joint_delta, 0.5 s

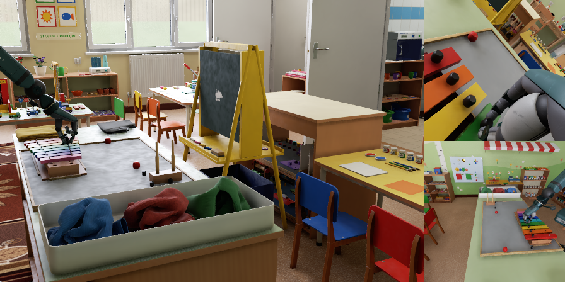R joints -74 14 124 7 -2, 194 476 88, 0 -3 -100, 25 97 -3, 3, tips 15 34 124, 16 60 125, 6 44 67. Torso joints 471. Base. Camera 1766 -511 534, -63 74 -25, 76 64 0

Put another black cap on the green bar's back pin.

R499496500505501509t500494500i499507500m500499501 B500500500
